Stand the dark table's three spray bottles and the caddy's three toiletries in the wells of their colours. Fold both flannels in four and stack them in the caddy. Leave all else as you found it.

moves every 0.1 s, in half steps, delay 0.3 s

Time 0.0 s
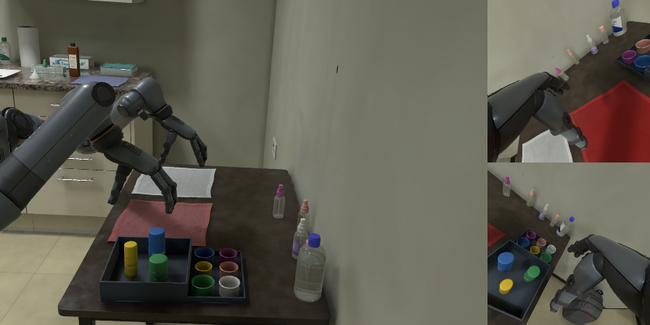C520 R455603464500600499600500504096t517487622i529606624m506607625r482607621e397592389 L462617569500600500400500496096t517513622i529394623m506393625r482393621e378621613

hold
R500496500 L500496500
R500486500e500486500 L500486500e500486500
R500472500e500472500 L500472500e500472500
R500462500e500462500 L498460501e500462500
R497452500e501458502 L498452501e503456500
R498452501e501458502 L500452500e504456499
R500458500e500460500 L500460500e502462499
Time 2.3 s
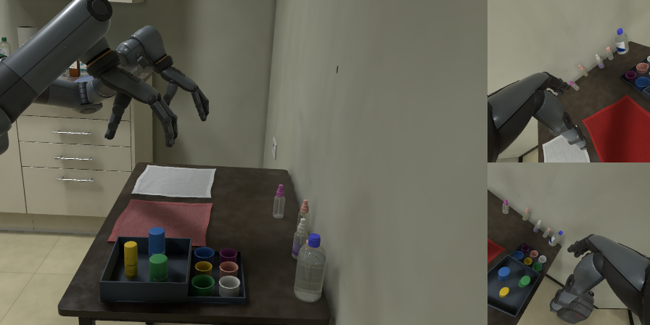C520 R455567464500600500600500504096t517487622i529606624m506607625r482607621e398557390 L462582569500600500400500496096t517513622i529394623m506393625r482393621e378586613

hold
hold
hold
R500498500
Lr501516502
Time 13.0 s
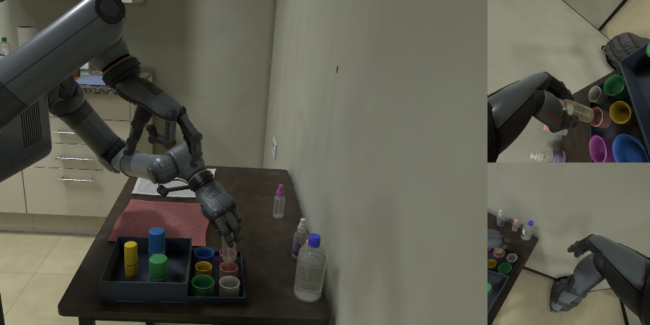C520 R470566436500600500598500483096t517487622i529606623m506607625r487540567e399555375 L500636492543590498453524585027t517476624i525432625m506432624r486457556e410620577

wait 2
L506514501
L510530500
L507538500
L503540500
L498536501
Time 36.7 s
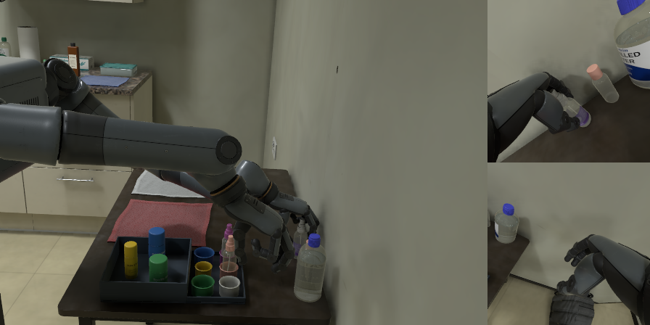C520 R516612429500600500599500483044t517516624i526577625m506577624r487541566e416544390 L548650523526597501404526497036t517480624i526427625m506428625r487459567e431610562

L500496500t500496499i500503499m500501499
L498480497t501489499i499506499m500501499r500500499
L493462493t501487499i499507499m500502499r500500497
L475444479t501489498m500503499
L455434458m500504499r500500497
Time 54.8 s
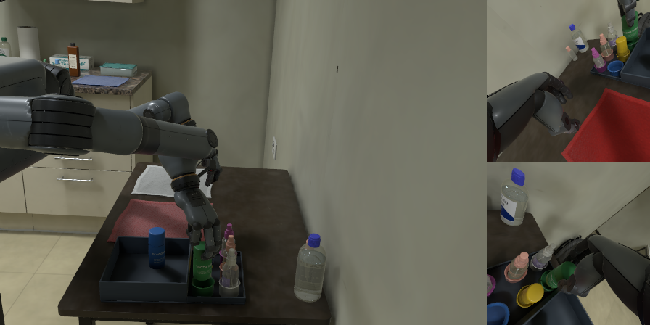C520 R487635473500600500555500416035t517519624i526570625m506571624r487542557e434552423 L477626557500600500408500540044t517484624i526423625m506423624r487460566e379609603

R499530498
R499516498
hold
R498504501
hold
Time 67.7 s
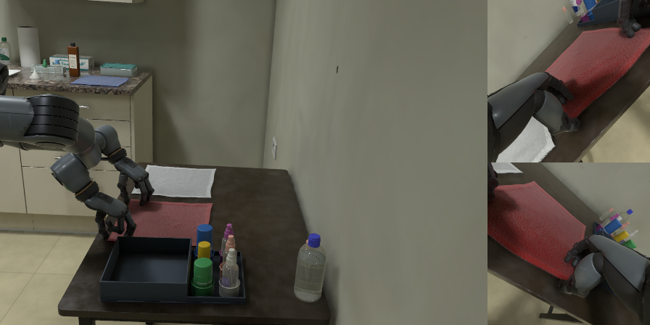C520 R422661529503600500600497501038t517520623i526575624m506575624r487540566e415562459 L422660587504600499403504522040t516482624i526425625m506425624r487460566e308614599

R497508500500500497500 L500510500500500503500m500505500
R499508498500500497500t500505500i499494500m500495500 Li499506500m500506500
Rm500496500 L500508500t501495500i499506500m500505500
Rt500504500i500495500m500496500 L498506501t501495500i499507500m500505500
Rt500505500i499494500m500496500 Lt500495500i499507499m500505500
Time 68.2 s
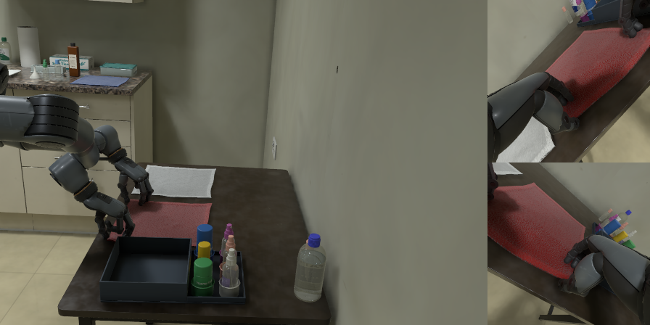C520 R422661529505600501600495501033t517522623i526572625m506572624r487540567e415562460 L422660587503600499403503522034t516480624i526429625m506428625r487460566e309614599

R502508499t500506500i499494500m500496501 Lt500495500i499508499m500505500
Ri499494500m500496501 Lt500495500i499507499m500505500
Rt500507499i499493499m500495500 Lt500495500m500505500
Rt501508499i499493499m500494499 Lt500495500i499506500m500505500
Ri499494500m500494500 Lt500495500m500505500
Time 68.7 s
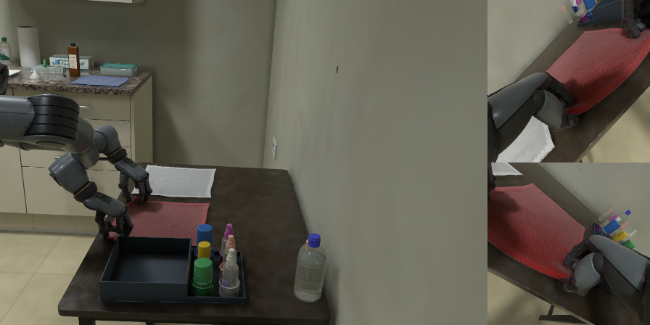C520 R422661529505600501600495501026t516523624i525564625m506566625r487540567e415561460 L422660587503600499403503522020t517473624i525437625m506436624r487460566e309614599

Rt501506500i500495500m500495500 Lt500495500i499506500m500505500
Rt500506500i500495500m500496500 Lt500495500i499507499m500505500
Rt500505500i499494500m500495500 Lt500494500i499508499m500505500
Rt500507499i499494499m500495500 Lt500494500i499508499m500505500
Rt500508499i499493498m500495500 Lt500493499i500503499m500505500
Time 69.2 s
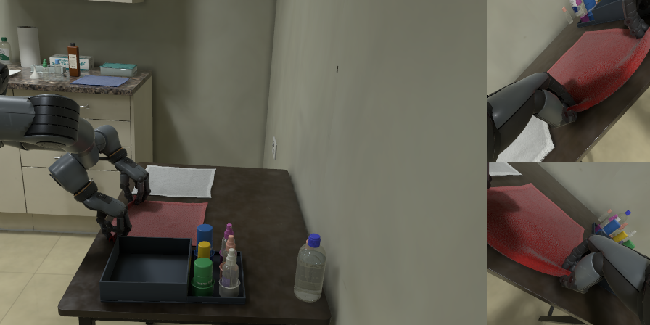C520 R422661529505600501600495501013t517529624i524557625m506559625r487540567e415562460 L422660587503600499403503522008t517467624i524442625m506442624r487460566e309614599

Rm500495500 Lt500497499i500502499m500506500
R500506497t500507499m500495500 L498506501t501488497i499507498m500504498
R500494497t500503499i500499500m500495500 L500496503t502476491i499514495m500509494r500499498
R502480499t502515496i499493498m500495497r500500499 L501480502t504464484i498520492m500514491r500500497
R512460499t503528489i499486494m500489493r500500497 L511460502t505462481i498521490m500516490
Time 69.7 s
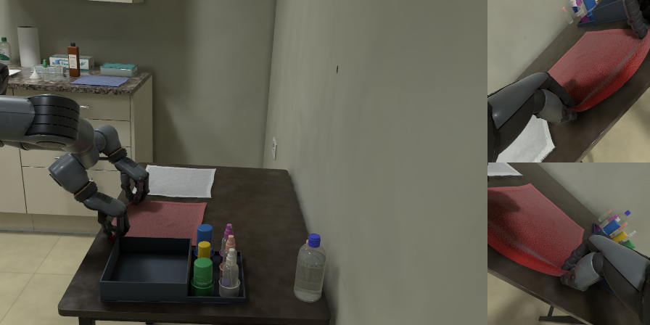C520 R422661529506600501600494501004t516532624i524552625m506553625r487540567e415561460 L422660587503600499403503522003t517466625i524445626m506447626r487460566e309614599

R522444499t505538483i498481491m500485490 L520444501t505463482i498521491r500500497
R536442499r500500497 L536442499r500500497
R546446499r500500497 L547446501m500515491
R542460500i498481491r500500497 L542460500r500500497
R527474500r500500497 L527474500t505462482
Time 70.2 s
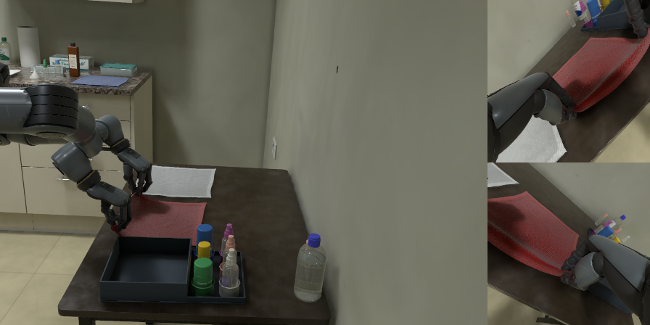C520 R424653529506600500600494501001t516534624i524551625m506551624r487540564e415556458 L424652587502600499402503522000t517463624i524447626m506447624r487460563e311613601

R512486499r500500497 L513486501r500499497
Lm500515491
R500500500i498480491r500501497 Lr500499498
Lr500499499
Lr500499499
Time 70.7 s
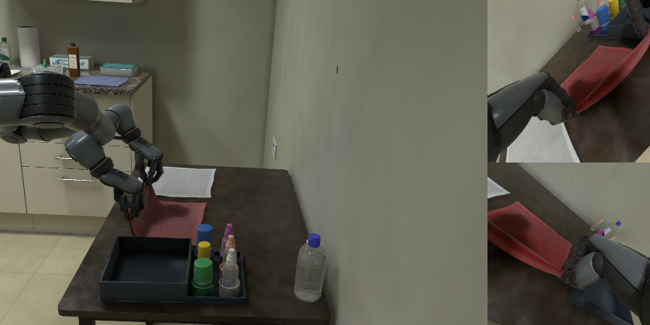C520 R433643529505600500600495501000t516535624i524552625m506551624r487540560e416550453 L433643587502600499402502522000t517464625i524448625m506448624r487459558e322612605

Rm500484491r500501499 Lr500499499
Rt506536483r500502499
R499502498
Rt506537483
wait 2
R507490500m500484490 L510492500
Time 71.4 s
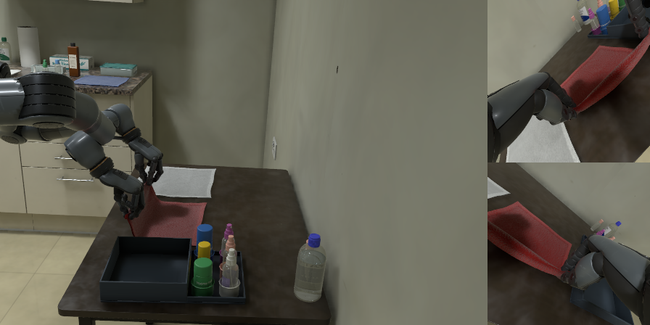C520 R433643529505600500600495501000t516534624i524551625m506551625r486542557e416550453 L433643587502600499402502522000t517464625i524448625m506448624r486458556e322612605

R520480501 L523482501
R546472502 L546474502
R566474502 L568476503501502502500
R576500503 L580504502
R579534500 L580534502
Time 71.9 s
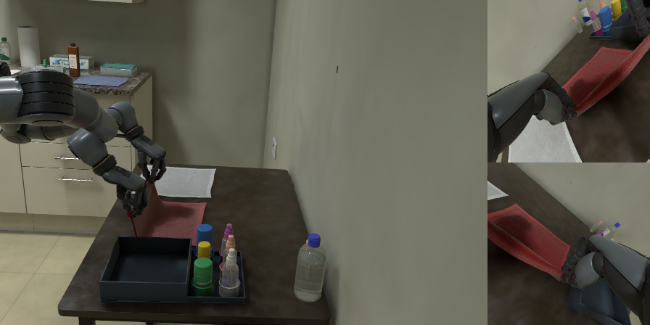C520 R435642529506600500600494501000t516534624i524551625m506551625r486543556e416549453 L436641587502600499402502522000t517464625i524448625m506448624r486457556e325612606

R573556499 L573556499
R566564500 L568564499
R560566499 L559564497
R553560499 L552558497
R539544499 L539544499
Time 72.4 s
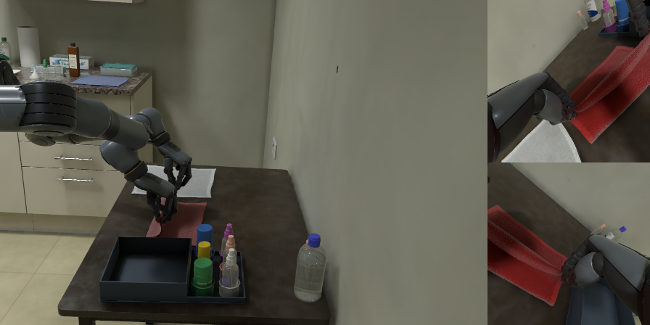C520 R457647529505600500600495501000t516534624i524551625m506551625r486543556e416553453 L458647588501600499403501523000t517464625i524448625m506448624r486457556e345613605

R524528500 L524528500
R510512500 L510512500
R500504500 L500504500
hold
hold
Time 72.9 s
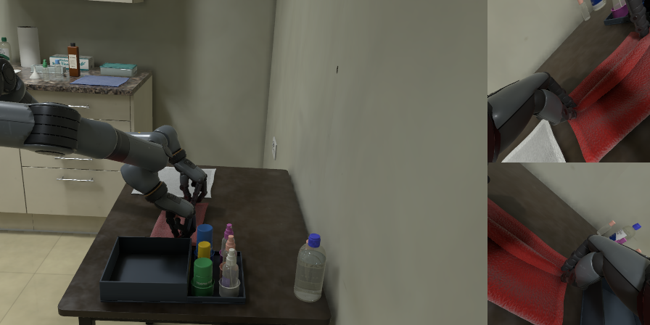C520 R468659529505600500600495501000t516534624i524551625m506551625r486543556e415565457 L469659588501600499403501523000t517464625i524448625m506448624r486457556e356615600

R500500500t505536483 Lt505463482
R500498500t504525490i499491496m500493495r500499502 L500500500t503475489i499510495m500506495r500501502
Rt502502498i501509500m500511499r500497506 L500498500t501500498i501491500m500489500r500501505
Rt501485500i502520501m500522501r500498506 Lt500518499i502477499m500477500r500500507
Rt501481500i502523499m500520500r500499505 Lt500523500m500478501r500500507
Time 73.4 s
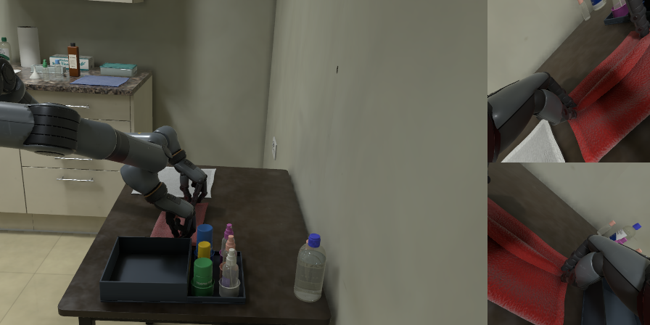C520 R468659529505600500600495501000t516534624i524551625m506551625r486543556e415565457 L469659588502600499403502523000t517464625i524448625m506448624r486457556e356615600

R503500498t500481500i502519499m500517500r500500506 L504500499t500523500i502482499m500483501r500501505
R516498498t500492500i501509499m500507500 L517498500t500510499m500493500r500502504
R532496500t500499500i500502500m500503500 L533496498t500502500i500497500m500498500r500501502
R547492501 L550490498
R556482499 L558480498502500499500
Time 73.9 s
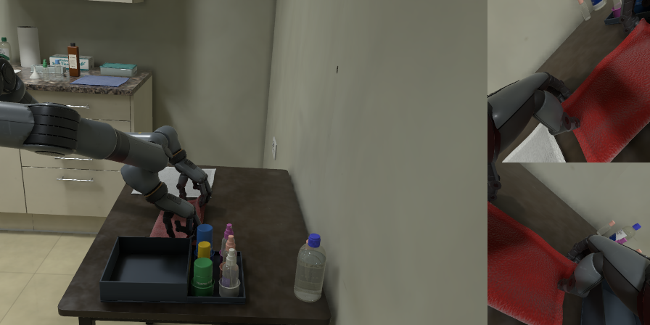C520 R469659529505600500600495501040t517518624i526575625m506574624r487540565e415565457 L470658588502600499403502523043t517484624i526424625m506423625r487459565e356615600

R542454500 L539456497502502499500i500501500
R519424499 L514438495500508500500
R503404493 L495446489499516498500
R494406482 L486468480499526498500
R488422455 L484486477500534500500
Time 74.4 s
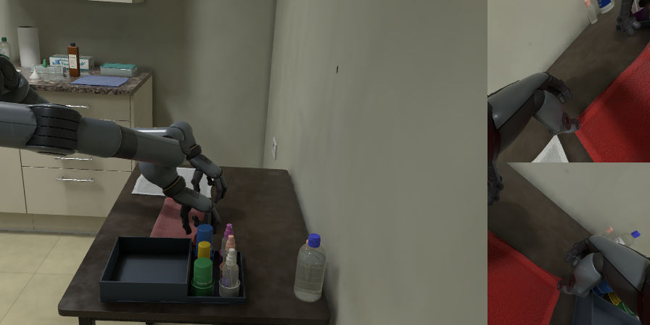C520 R480651529505600500600495501041t517518624i526575625m506575625r487540567e415565459 L481652587501600499403502524045t517484624i526423625m506423625r487460567e368611597

R479442426500502503500 L483492476500536500500
R473462406500504503500e494462401 L482494471500536500500
R470476399500504503500e487468402 L480494472500538500500
R469486397500504503500 L480492472500538500500
R469492397500504503500 L480494475500538500500
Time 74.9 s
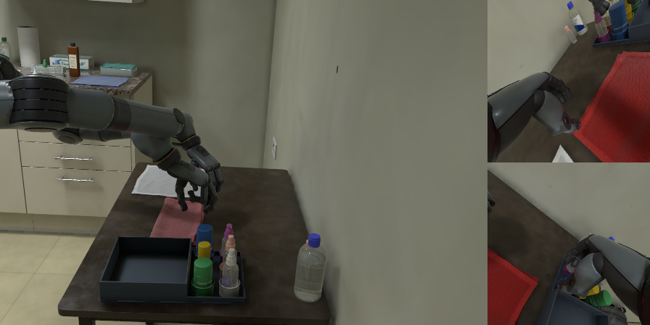C520 R477630517505600500600495500041t517519624i526575625m506575625r487540567e416549444 L477645582502600499414502550044t517484624i526423625m506423625r487460567e368608600

R469496397 L480496475500538500500
R469500397500504503500 L481494474500536500500
R467500396 L482492471500536500500
R469500397500504503500 L480494472500538503500
R469500397501504504500 L480494475500538503500
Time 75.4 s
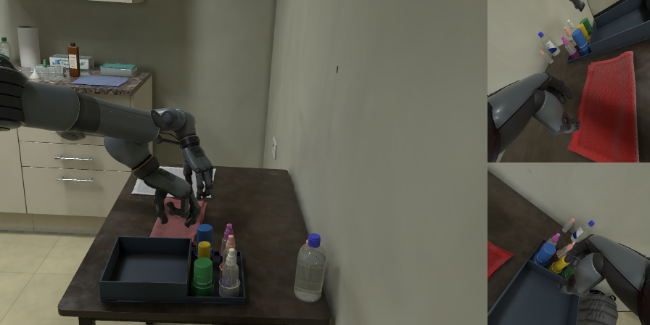C520 R468627489504600500600496497041t517519624i526575625m506575625r487540567e410541418 L472644574502600499438502578044t517484624i526423625m506423625r487460567e370605602

R470498399498504504500 L481494474500538500500
R470498399500504503500 L481494474500538500500
R468498400500504503500 L481492474500536500500
R469498402 L480494472500536500500
R471498408500502503500 L481494474500534500500
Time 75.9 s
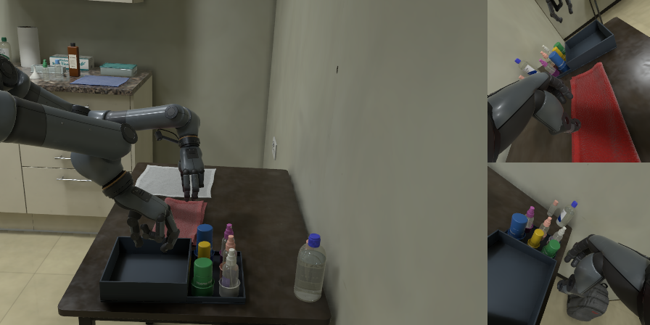C520 R459626461502600500600498493041t517519624i526575625m506575625r487540567e394538396 L466642566501600498470502595044t517484624i526423625m506423625r487460567e374603601

R480498431 L487496482500526500500
R489500456498502501500 L492498489498516501500
R493500480 L498500497500508503500
hold
L500500500500500500500
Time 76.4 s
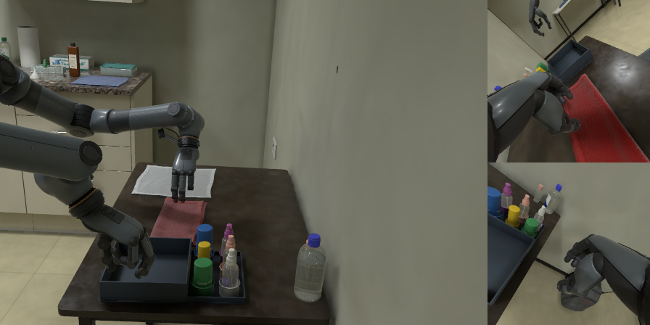C520 R452626437500600501600500491041t517519624i526575625m506575625r487540567e374537382 L462640560501600498499502600044t517484624i526423625m506423625r487460567e378601598

hold
hold
hold
hold
hold
hold
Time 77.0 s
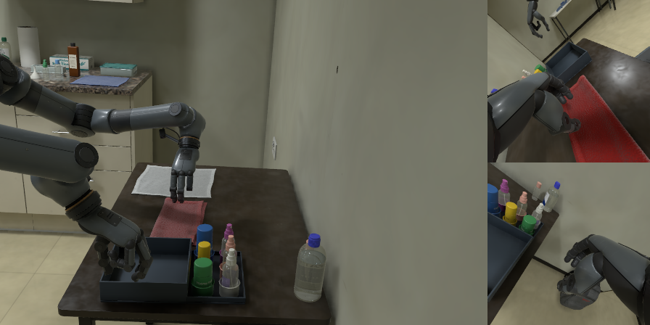C520 R451626436500600500600500490041t517519624i526575625m506575625r487540567e372537381 L462640560500600498501502600044t517484624i526423625m506423625r487460567e379601598

R500498500 L500512500
L499530498
L498554497
L498570497
L500566497502500499500
L502552499
R500500500 L500538500
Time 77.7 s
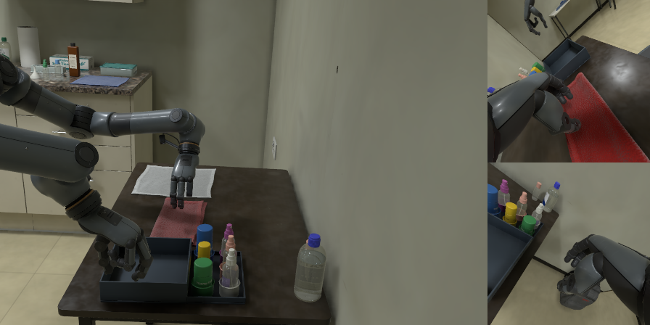C520 R451626436500600500600500490041t517519624i526575625m506575625r487540567e372537381 L462647559500600498501502600044t517484624i526423625m506423625r487460567e379603597

L498524501
L500512500
hold
hold
hold
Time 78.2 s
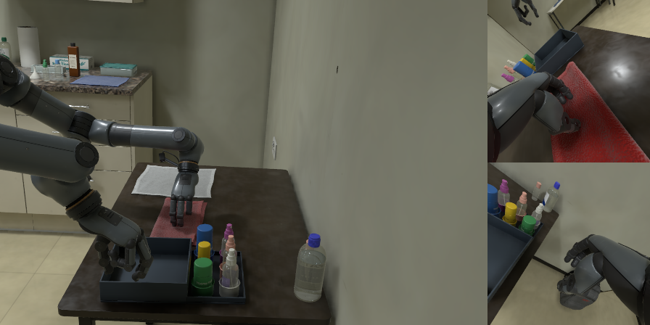C520 R452626436500600500600500490041t517519624i526575625m506575625r487540567e372537381 L462659559501600498501502600044t517484624i526423625m506423624r487460567e379606594

L498508501501500502500t500495500i500505500m500505500
hold
hold
L500506500t500495500i500505500m500505500
Lt500495500i500505500m500505500
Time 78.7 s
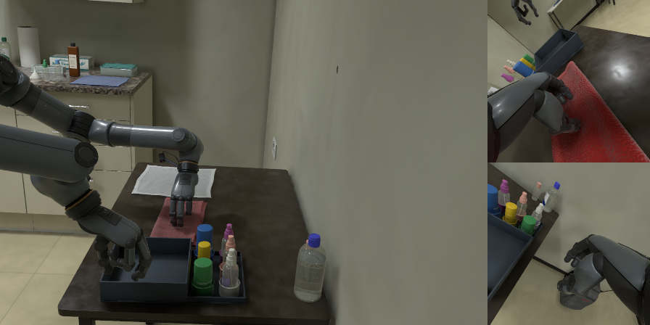C520 R451626436500600500600500490041t517519624i526575625m506575625r487540567e372537381 L462660559501600499501501600044t517484624i526424625m506423624r487460567e379606594

Lt500495500
Lt500494500i500505500m500505500
Lt500494499i500505500m500505500
Lt500493499i500505500
Lt500494500i499505500m500505500
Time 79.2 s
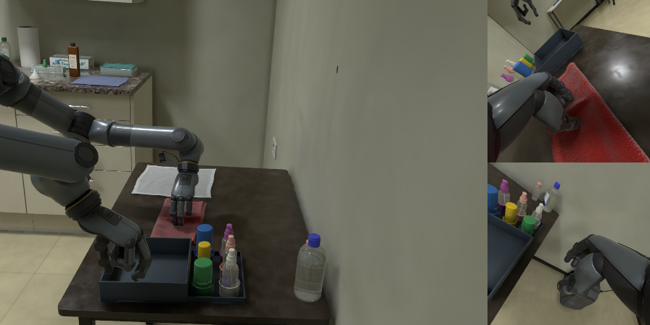C520 R451626436500600500600500490041t517519624i526575625m506575625r487540567e372537381 L462660559501600499501501600034t517480624i526430625m506430624r487460567e379606593

Li499505500m500505500
Lt500496500i499506500
Lt501494500i499506500m500505500
Lt501493499i499506499m500505500
Li499507499m500505500
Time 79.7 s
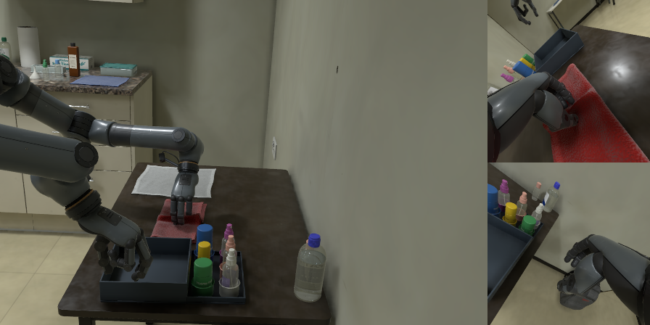C520 R451626436500600500600500490041t517519624i526575625m506575625r487540567e372537381 L462659559501600499501501600020t516474624i525437625m506437624r487460567e379606593

Lt500493500i499506500m500505500
Lt500494500i499505500m500505500
L498504501t500499500i499507500m500505500
L500494503i499508499m500506500
L500478503m500507499
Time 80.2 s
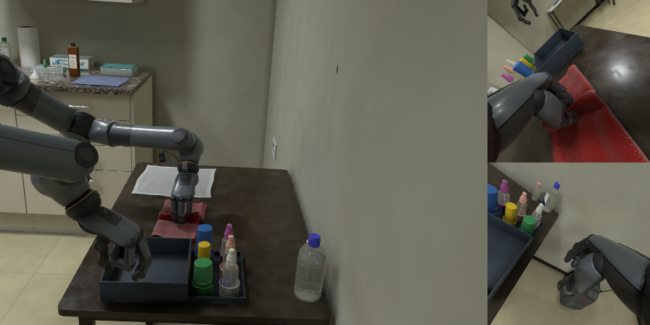C520 R451626436500600500600500490041t517519624i526575625m506575625r487540567e372537381 L462659559501600499501501600010t517470624i524443625m506442625r487460567e379606593

L498458501m500507499
L500442500t501486497i500505498m500505497
L500424500t503472492i499510496m500509494r500500498
L500408500t505461485i499516493m500514491r500500497
L500400500t505460482i499518491m500516490
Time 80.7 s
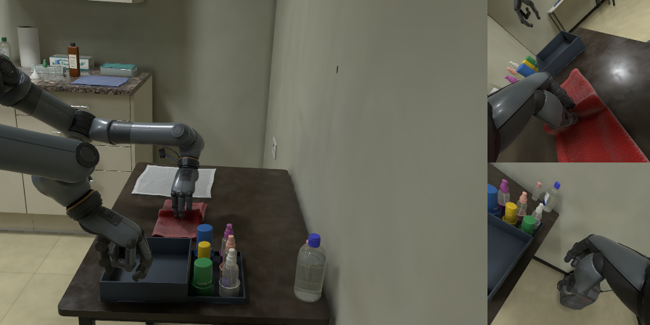C520 R452626436500600500600500490041t517519624i526575625m506575625r487540567e372537381 L462655559500600499501501600007t516473625i524450625m506449626r487460567e378605595

L500404500t505460482r500500497
L500424500r500500497
L498446497
L492470479498498501500r500500497
L485488459
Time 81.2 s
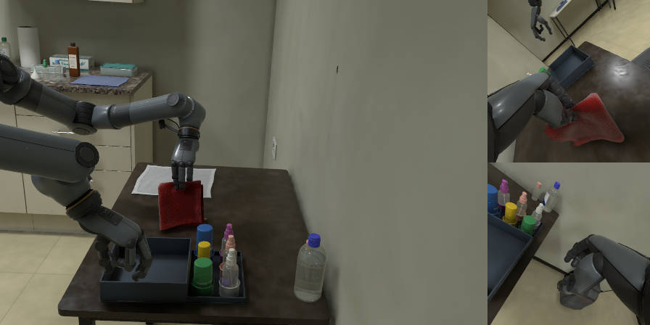C520 R452626436500600500600500490041t517519624i526575625m506575625r487540567e372537381 L462630559501600499501501600002t516469624i524449625m506450624r487460563e380598599

L475496434500496500500r500499497
L469494414502494499500
L466492407500492500500r500499498
L467492413501494502500r500499498
L476494436500496500500
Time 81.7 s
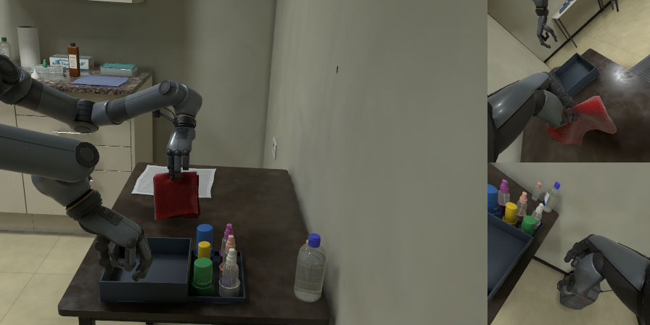C520 R452626436500600500600500490041t517519624i526575625m506575625r487540567e372537381 L458622550500600499499501600002t516468624i524449625m506450624r487459559e380599599

L487496460r500499499
L493500483500498500500
L498500497
hold
hold
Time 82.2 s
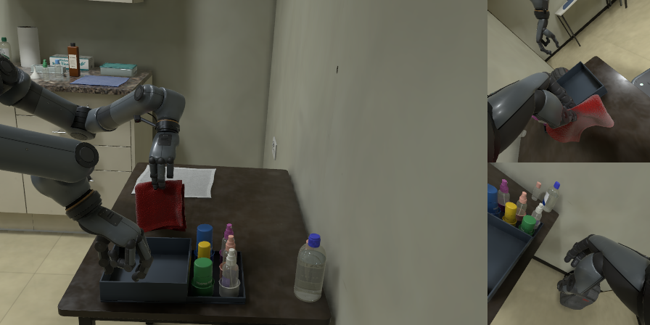C520 R452626436500600500600500490041t517519624i526575625m506575625r487540567e372537381 L452621531500600500494500600002t515469624i524449625m506450624r487458557e380603595

hold
L500504486
R500500500 L501510467
L504518443
L506524425
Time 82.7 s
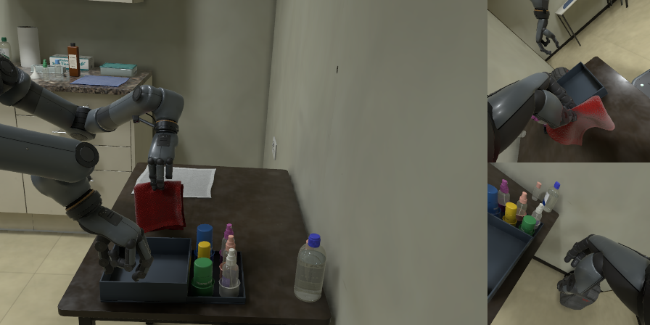C520 R452626436500600500600500490041t517519624i526575625m506575625r487540567e372537381 L451621530500600500494500600002t515469624i524449625m506450624r486457556e380603595

L504528416
L503530417497500500500
L503534424
L503536429
L505538430
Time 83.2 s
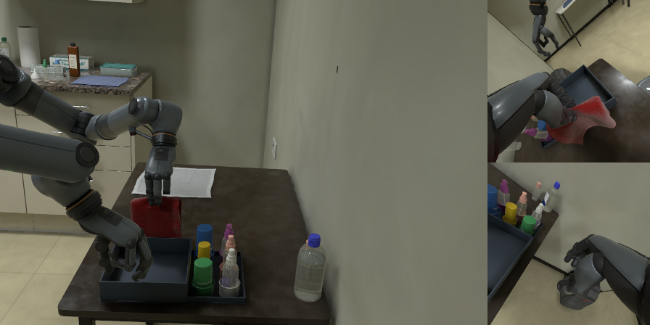C520 R452626436500600500600500490041t517519624i526575625m506575625r487540567e372537381 L452625516500600500494500600002t515469624i524449625m506450624r486457556e385605587

L505540430
L502540434
L503540439
L502540444
L503542449
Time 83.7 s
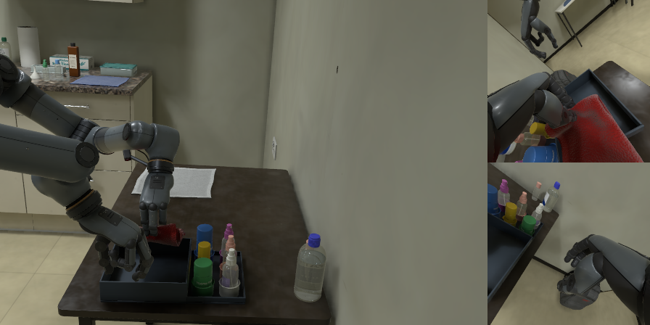C520 R452626436500600500600500490041t517519624i526575625m506575625r487540567e372537381 L453637493499600499494501600002t515469624i524449625m506450624r486457556e389607574

L503546459
L502546472
L499542488
L498532501
L499518506
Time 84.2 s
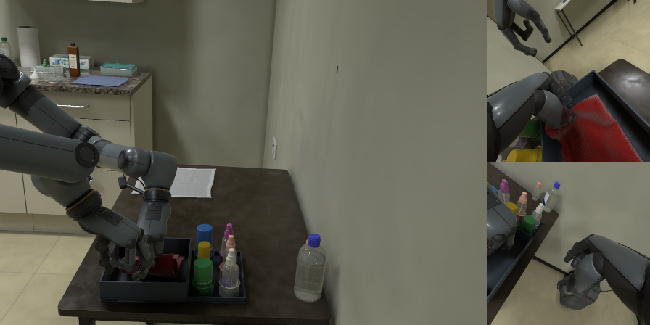C520 R452626436500600500600500490041t517519624i526575625m506575625r487540567e372537381 L454649479499600499494501600002t515469624i524449625m506450624r486457556e391609563

L500506503
L501502502502500499500
hold
Lt506462484
L498500501t504473490i499510496m500506495r500501502
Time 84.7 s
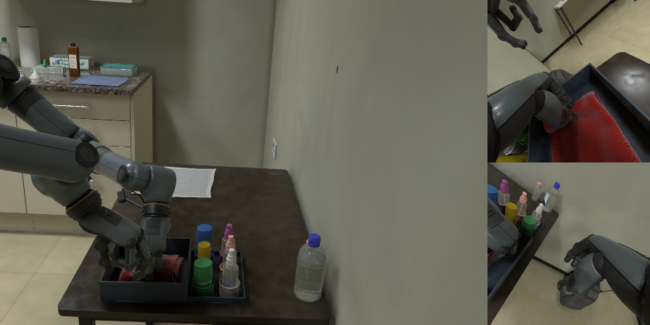C520 R452626436500600500600500490041t517519624i526575625m506575625r487540567e372537381 L454656477500600499493501600002t515468624i524449625m506450624r486457556e390610561

L498498501t502495497i501491500m500489499r500501505
L501498504t501511499i502479500m500478500r500502509
L500496507t501516500i502477499m500481500r500501508
L499494506t501519500i502479498m500481500
R500500503 L499492506t500509500i501491499m500492500
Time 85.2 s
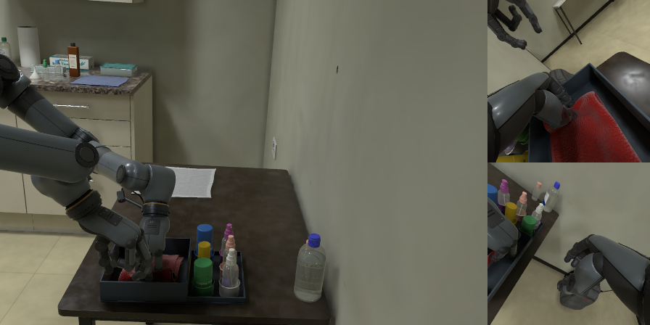C520 R452626436500600500600500490041t517519624i526575625m506575625r487540567e372537381 L454655477500600500494500600003t516467624i524447626m506446624r487458558e390610561

R496502515e509494506 L500480507t500502500i500498500m500497500
R489506533e521494512 L499468508
R481512560e538498519 L499458513i500502500
R476516583e555502529 L499456520500496500500i500501500m500501500
R471520594e568506540 L496466547498488501500i500501500
